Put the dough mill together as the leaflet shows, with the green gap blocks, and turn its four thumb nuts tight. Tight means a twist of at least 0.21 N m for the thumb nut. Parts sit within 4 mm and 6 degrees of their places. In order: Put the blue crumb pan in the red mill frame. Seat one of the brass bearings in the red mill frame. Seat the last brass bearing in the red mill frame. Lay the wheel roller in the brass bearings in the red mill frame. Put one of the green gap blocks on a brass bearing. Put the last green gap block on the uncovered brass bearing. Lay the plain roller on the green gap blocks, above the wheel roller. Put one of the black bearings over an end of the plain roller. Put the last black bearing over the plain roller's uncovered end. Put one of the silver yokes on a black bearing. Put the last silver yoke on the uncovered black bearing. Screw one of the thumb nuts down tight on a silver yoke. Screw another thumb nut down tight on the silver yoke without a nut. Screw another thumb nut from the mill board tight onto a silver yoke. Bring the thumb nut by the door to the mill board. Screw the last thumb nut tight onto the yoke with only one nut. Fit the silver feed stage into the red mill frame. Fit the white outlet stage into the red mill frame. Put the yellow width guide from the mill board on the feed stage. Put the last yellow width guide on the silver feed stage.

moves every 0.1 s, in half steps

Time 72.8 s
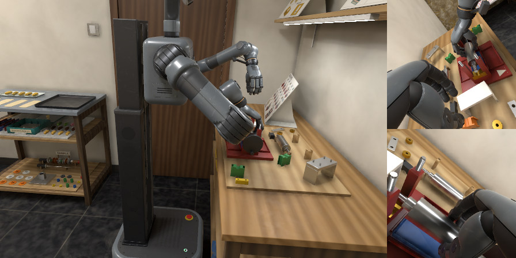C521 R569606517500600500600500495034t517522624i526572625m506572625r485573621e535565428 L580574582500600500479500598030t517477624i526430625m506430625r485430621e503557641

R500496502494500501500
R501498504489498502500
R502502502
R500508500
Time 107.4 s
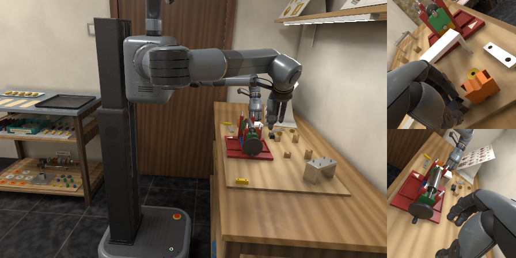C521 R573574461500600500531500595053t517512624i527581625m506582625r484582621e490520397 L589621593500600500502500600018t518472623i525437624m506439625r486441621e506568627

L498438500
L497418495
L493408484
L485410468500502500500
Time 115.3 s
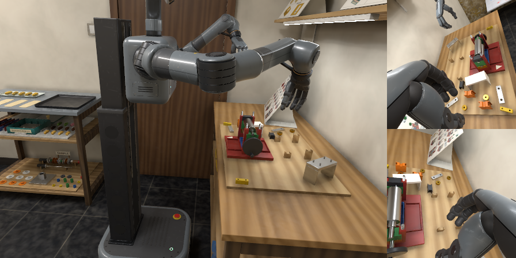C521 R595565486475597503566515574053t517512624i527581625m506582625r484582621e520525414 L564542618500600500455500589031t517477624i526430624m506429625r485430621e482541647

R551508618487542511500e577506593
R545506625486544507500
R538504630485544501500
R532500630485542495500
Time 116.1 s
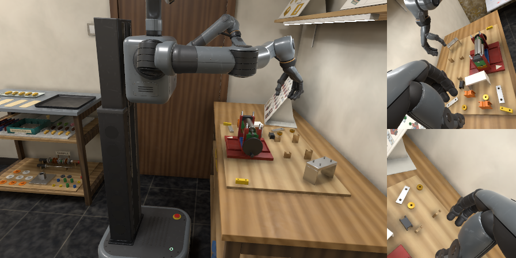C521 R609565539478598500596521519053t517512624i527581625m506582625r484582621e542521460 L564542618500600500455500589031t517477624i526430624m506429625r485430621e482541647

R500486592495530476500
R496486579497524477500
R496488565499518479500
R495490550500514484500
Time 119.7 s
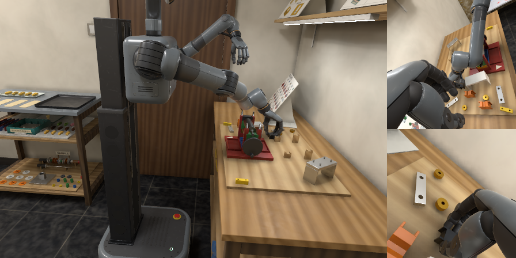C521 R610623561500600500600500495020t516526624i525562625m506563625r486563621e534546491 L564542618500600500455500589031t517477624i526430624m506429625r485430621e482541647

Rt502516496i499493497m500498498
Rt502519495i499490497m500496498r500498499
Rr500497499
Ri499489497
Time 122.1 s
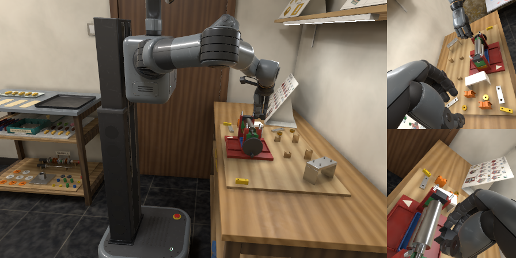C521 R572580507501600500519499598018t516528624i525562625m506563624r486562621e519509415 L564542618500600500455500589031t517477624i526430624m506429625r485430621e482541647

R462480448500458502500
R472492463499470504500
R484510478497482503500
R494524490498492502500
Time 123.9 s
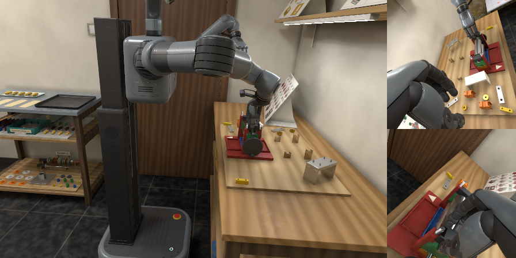C521 R566591501499600500503500600018t516528624i525562625m506563624r486562621e516515411 L564542618500600500455500589031t517477624i526430624m506429625r485430621e482541647

R500524500
R500514500
hold
Ri499490497m500498500r500496498
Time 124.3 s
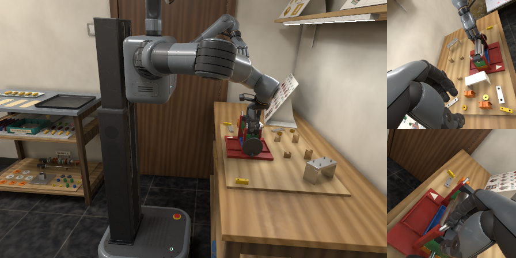C521 R566594501499600500503500600018t516528624i525562625m506562624r486562621e516516412 L564542618500600500455500589031t517477624i526430624m506429625r485430621e482541647

hold
R500502500500500500500
Lt499504501i500495502m500504498r500501500
Rr500498499 Lt499515502i501483503m500517487r501511495
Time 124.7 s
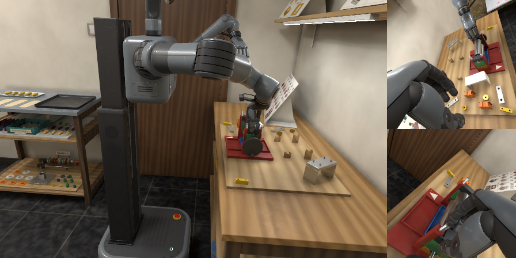C521 R566594501499600501503499600018t516528624i525562625m506562624r486561621e516516412 L564542618500600500455500589032t517478624i526429625m506430624r485430621e482541647

Lt500526500i503474501m500526468r502528475
Lt501529498i503475498m500520462r502527459
Lt501522496i502481496m500509470r501516456
Lm500502481r500503472
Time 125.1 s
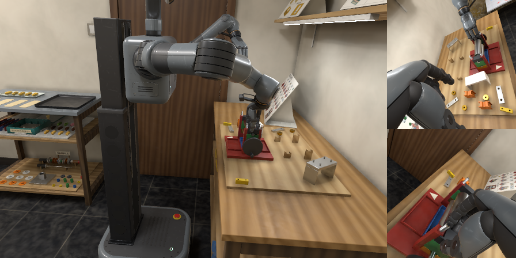C521 R566594501499600501503499600018t516528624i525562625m506562624r486562621e516516412 L564542618500600500455500589064t517507623i529399625m506456585r487460580e482541647

Lr500501490
Lm500500495r500500495
Lt500501500m500500498
Rt501512497i500493498m500499500r500498499 L502504498t499490502i499508502
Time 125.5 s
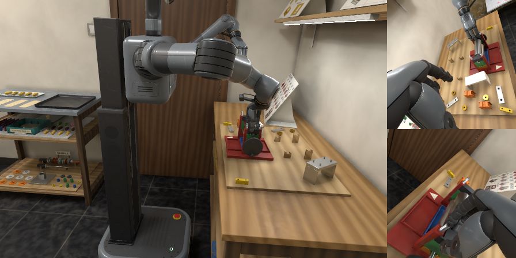C521 R566594501499600501503499600018t516528624i525562625m506562624r486562621e516516412 L564542618500600500455500589071t517513622i529394624m506456575r487460567e482541647

R500500500t500504499i500498499r500499500 L512514494500498500500t500484501i499514501
Rt500499500i500501500m500501500r500501500 L523528489t500483497i499515500
R500498500t500499500i500501500m500502500r500502500 L537548480500498500500t500487492i499511495
R500494500t500498500i500502500m500503500r500502500 L552568471498496500500t500488485i499511488
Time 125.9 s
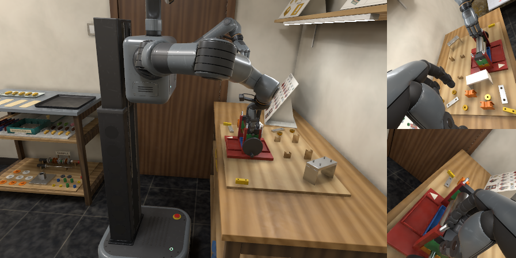C521 R566594501499600501503500600021t516526624i525564625m506563624r486563621e516516412 L568548616500600500454500589043t517494620i527412624m506456575r487459567e484542647

R500480500t500498500i500502500m500503500r500503500 L563582467498494500500t500491489i499511487
R501464496500502500500t500495500i501508500m500506500r499506500 L568588464500494498500t500498500i500503499m500500499r500500499
R504444484500504500500t500497500i501507500 L570590463500494498500t500500498i500500498m500500501r500501500
R506434466500506500500t500499499i500504499e469468483 L568592462500494498500t500501500i500500499m500500501
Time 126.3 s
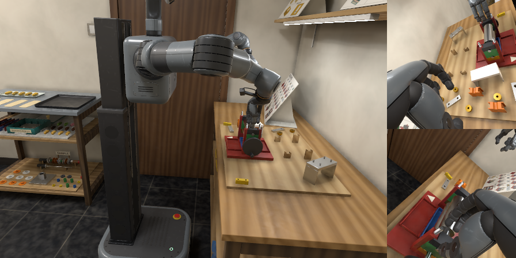C521 R566587500499600500504500600031t516522624i526570625m506569624r485569621e514514410 L582566608499600500451500587032t517487612i527419616m506456575r487460566e491545645

R512444437500512500500r500502500e453468473 L570592463498494498500t501496498i500505497m500500499r500500499
R518460412500518500500t500501500e442480466 L570590463498494498500t500499497i500500497m500500499r500499500
R522474392500522500500e438484467 L570590461500494498500t500499500i500499500
R521480388500522500500 L570592461501494496500t500497499i500503499m500500498r500500499
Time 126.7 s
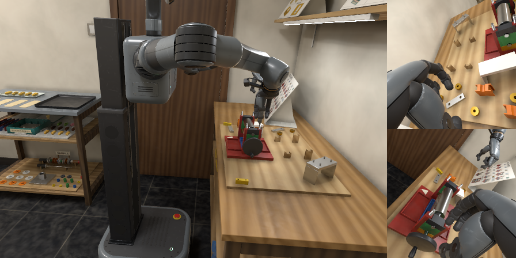C521 R569577482500600500517499599031t516523624i526570624m506570625r485571621e502508404 L597586599499600499448500585029t517485609i527421612m506456574r487459566e502553638

R519482398500520500500 L570592461501494496500t500501500i500500499m500500501r500500501
R518486414498518502500 L570592463500494498500t500497499i500504498m500500499r500500499
R514490438498514502500 L570592463500494498500t500494498i499506498m500500497r500500497
R509492459500508500500 L570592465500494498500t500501500i500499500m500500501r500500501
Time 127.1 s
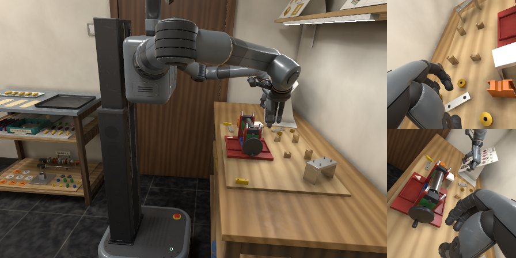C521 R573574464500600500530500596031t516523624i526570624m506570625r485571621e493507400 L612605590499600500445500583024t517482608i526425610m506456573r487459565e514561627

R504496480500504500500 L563584465500494498500t500497499i500503498m500500501r500501500
L556574470500494498500t500504500i501496499m500500503r500500502
L542554477
L526536485
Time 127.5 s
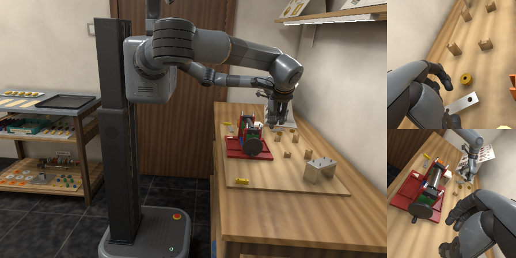C521 R574574461500600500531500595031t516523624i526570624m506570625r485571621e492507400 L624621584499600500442500582026t517483608i527424609m506456575r487460566e524563613

L512516492500498498500
hold
hold
L500500502
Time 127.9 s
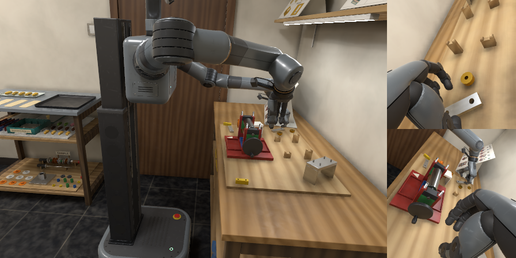C521 R574574461500600500531500595031t516523624i526570624m506570625r485571621e492507400 L625623583500600500442500581028t517484608i527423609m506456575r487459566e526563611

L502504502t500496500i500503500
L502516500t500495500i500505500
L502526498
L502532500t500497499i500505500
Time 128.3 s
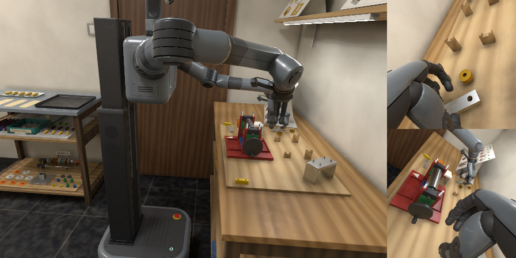C521 R574574461500600500531500595031t516523624i526570624m506570625r485571621e492507400 L625626583500600500442500581022t517480608i526427609m506456575r487459566e526564610

L504530501i500505500
L502524500t500498500i500505500
L500514498t500498500i500505500
Lt500497500i500505500
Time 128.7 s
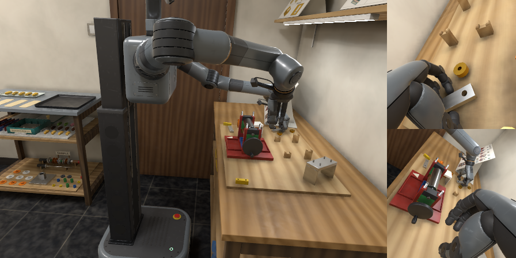C521 R574574461500600500531500595031t516523624i526570624m506570625r485571621e492507400 L626631583500600500442500581016t518478607i526433609m506456575r487459566e528564607

L500502500t500497500i500505500
Lt500496500i500505500
Lt500496500i500505500
Lt500496500i500505500
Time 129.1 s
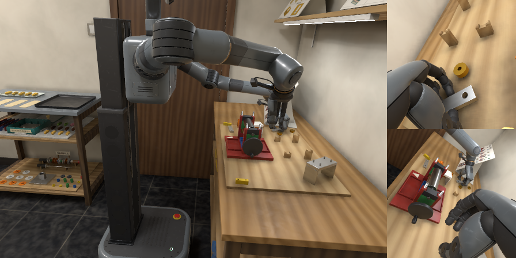C521 R574574461500600500531500595031t516523624i526570624m506570625r485571621e492507400 L626631583500600500442500581010t518474607i525438609m506456575r487459566e528564607

R500500500 Lt500500499i500501499
Lt500497499i500503498m500500498r500500499
Lt501494498i500506496m500500497r500500497
hold
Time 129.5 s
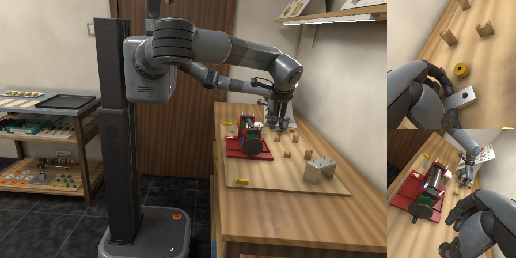C521 R574574461500600500531500595031t516523624i526570624m506570625r485571621e492507400 L626631583500600500442500581008t517472607i525439609m506456573r487459565e528564607

Lt500493498i499508497m500500497r500500497
L500496500m500500497r500500497
L500488500m500500497
L498476500t501494498i499509496m500500497r500500497
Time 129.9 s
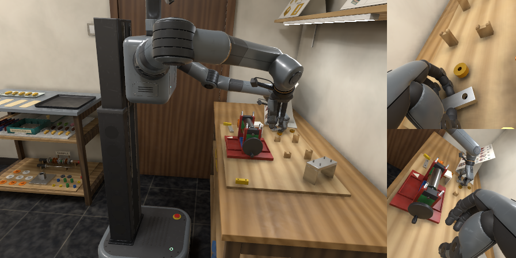C521 R574574461500600500531500595031t516523624i526570624m506570625r485571621e492507400 L626630583500600500442500581007t516472607i525439609m506456570r487459561e527564608

L495462497500502500500
L479448485500506500500t502494498m500500497r500499497
L463438473500510500500
L442436458500516500500m500500497r500499498
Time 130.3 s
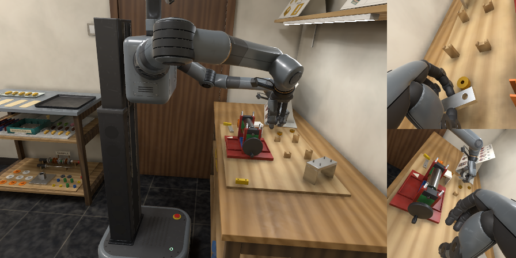C521 R574574461500600500531500595031t516523624i526570624m506570625r485571621e492507400 L622620580500600500445500583007t517472608i525439610m506456566r487459558e523565614

L428436447500522500500
L422436439500524502500
L420436439500524502500m500499498r500499499e472492535
L420438439500524502500
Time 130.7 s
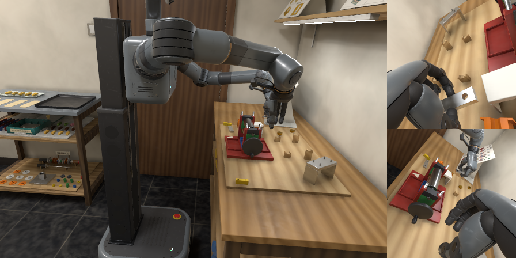C521 R574574461500600500531500595031t516523624i526570624m506570625r485571621e492507400 L606606568501600500459500591007t517472608i525439610m506456564r487458557e515565622

L419438441500524502500
L419436441500524502500
L420436439500524502500
L420438439499524504500
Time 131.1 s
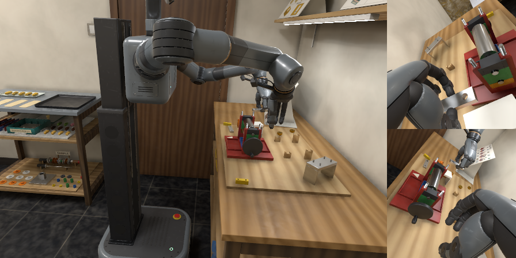C521 R574574461500600500531500595031t516523624i526570624m506570625r485571621e492507400 L589592556501600501475500597008t517472608i525439610m506455563r486457557e512563627

L423442442499524504500
L433450450500520502500
L446464459500516502500
L460494470500512502500
